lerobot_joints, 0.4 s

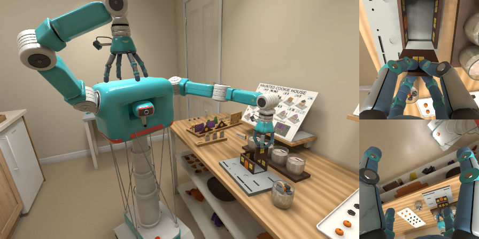R joints 131 62 -82 88 -48 110 151, 373 -194 531, 0 0 -100, 0 100 0, 126, tips 0 -73 123, 72 0 123, 0 72 123, -72 0 123. L joints 79 36 -58 38 -102 92 127, 630 315 170, 0 -1 -100, -36 93 -1, 8, tips 0 10 124, 11 0 123, 0 -12 124, -13 0 124. Torso joints 468. Base. Camera 992 -479 598, -73 60 -33, 65 76 -5
{"right_j1.pos": 130.8, "right_j2.pos": 61.8, "right_j3.pos": -81.7, "right_j4.pos": 88.0, "right_j5.pos": -47.8, "right_j6.pos": 110.2, "right_j7.pos": 150.9, "right_grip.pos": 100, "right_thumb_x.pos": 0.0, "right_thumb_y.pos": -72.6, "right_thumb_z.pos": 123.2, "right_index_x.pos": 72.4, "right_index_y.pos": 0.0, "right_index_z.pos": 123.3, "right_middle_x.pos": 0.0, "right_middle_y.pos": 72.4, "right_middle_z.pos": 123.3, "right_ring_x.pos": -72.4, "right_ring_y.pos": 0.0, "right_ring_z.pos": 123.3, "left_j1.pos": 78.9, "left_j2.pos": 36.2, "left_j3.pos": -58.3, "left_j4.pos": 37.8, "left_j5.pos": -102.0, "left_j6.pos": 92.5, "left_j7.pos": 126.9, "left_grip.pos": 7, "left_thumb_x.pos": 0.0, "left_thumb_y.pos": 9.8, "left_thumb_z.pos": 124.3, "left_index_x.pos": 11.2, "left_index_y.pos": 0.0, "left_index_z.pos": 123.0, "left_middle_x.pos": 0.0, "left_middle_y.pos": -12.0, "left_middle_z.pos": 124.0, "left_ring_x.pos": -12.5, "left_ring_y.pos": 0.0, "left_ring_z.pos": 123.5, "t1.pos": 468.2, "forward.pos": 0.0, "left.pos": 0.0, "turn_left.pos": 0.0}

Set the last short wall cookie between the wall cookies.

{"right_j1.pos": 130.8, "right_j2.pos": 61.8, "right_j3.pos": -81.7, "right_j4.pos": 88.0, "right_j5.pos": -47.8, "right_j6.pos": 110.2, "right_j7.pos": 150.9, "right_grip.pos": 100, "right_thumb_x.pos": 0.0, "right_thumb_y.pos": -72.5, "right_thumb_z.pos": 123.2, "right_index_x.pos": 72.3, "right_index_y.pos": 0.0, "right_index_z.pos": 123.3, "right_middle_x.pos": 0.0, "right_middle_y.pos": 72.3, "right_middle_z.pos": 123.3, "right_ring_x.pos": -72.3, "right_ring_y.pos": 0.0, "right_ring_z.pos": 123.3, "left_j1.pos": 77.8, "left_j2.pos": 35.7, "left_j3.pos": -58.5, "left_j4.pos": 37.5, "left_j5.pos": -102.2, "left_j6.pos": 91.0, "left_j7.pos": 126.7, "left_grip.pos": 0, "left_thumb_x.pos": 0.0, "left_thumb_y.pos": 2.7, "left_thumb_z.pos": 121.0, "left_index_x.pos": 5.8, "left_index_y.pos": 0.0, "left_index_z.pos": 119.9, "left_middle_x.pos": -2.0, "left_middle_y.pos": -3.0, "left_middle_z.pos": 120.0, "left_ring_x.pos": -4.1, "left_ring_y.pos": 0.0, "left_ring_z.pos": 120.0, "t1.pos": 468.2, "forward.pos": 0.0, "left.pos": 0.0, "turn_left.pos": 0.0}
